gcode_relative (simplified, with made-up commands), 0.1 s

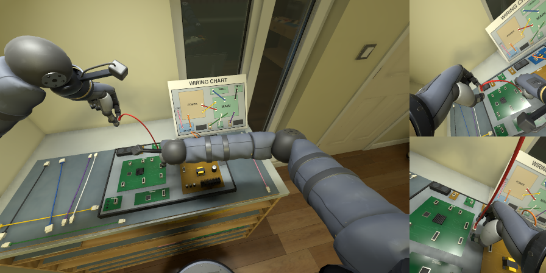R 519 115 109, 3 28 -96, 100 3 4, 18, tips 15 24 124, 15 71 125, 7 43 74, -10 40 66, -22 39 59. L 513 210 337, 0 0 -100, -100 -8 0, 8, tips 15 -32 125, 16 -64 126, 7 -45 63, -10 -43 56, -22 -42 51. Base. Camera 131 -9 625, 70 -8 -71, -11 -99 0

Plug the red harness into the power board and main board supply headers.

T1 G91 G1 X-0.1 Y0.5 Z0.1 A0.0 B0.0 C0.0 S12.9
T1 M100 (thumb) 0.1 1.3 0.0
T1 M100 (index) 0.5 -2.3 0.0
T2 G91 G1 X0.0 Y0.0 Z0.0 A0.0 B0.0 C0.0 S0.0
